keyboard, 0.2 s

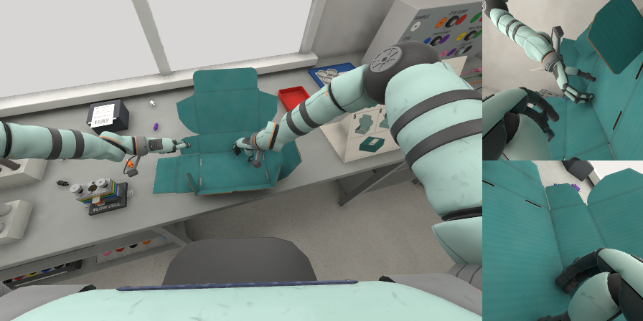R 11 583 388, 0 100 0, -78 0 63, 41, tips 12 13 105, 18 66 105, 3 66 106. L -203 525 379, 40 79 47, -90 44 2, 32, tips 12 -9 91, 13 -70 92, 5 -37 63. Base. Head -1 55. Camera 598, 0 85 53, 100 0 0

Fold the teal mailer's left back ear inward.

R> x2 middle 0 -1 -1 L> a12 f16 w33 i6 l2 x1
